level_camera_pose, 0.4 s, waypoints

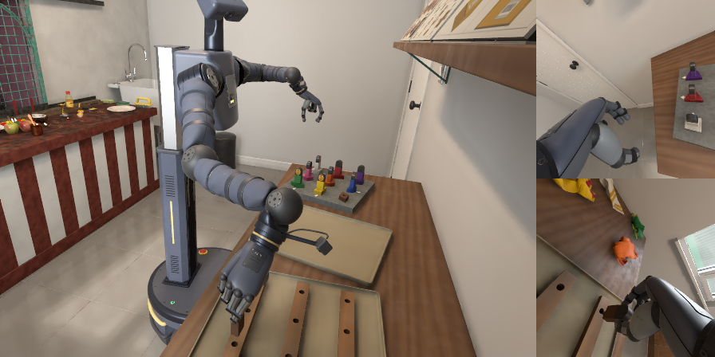R -30 494 511, -28 95 11, -35 0 -94, 13, tips 15 26 124, 16 63 126, 6 44 67, -10 40 59, -21 40 53. L 223 355 1601, 0 100 0, -97 0 -22, 51, tips 15 -13 124, 24 -79 125, 6 -80 125, -10 -40 66, -21 -39 60. Base. Camera 597, 2 39 92, 100 -5 0
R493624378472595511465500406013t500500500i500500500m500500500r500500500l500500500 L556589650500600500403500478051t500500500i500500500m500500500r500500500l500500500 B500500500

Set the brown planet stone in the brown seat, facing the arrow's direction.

R501621394470595498508500400000t502516496i502485495m500501496r499501498l500501498 L556589650500600500403500478052r500500499
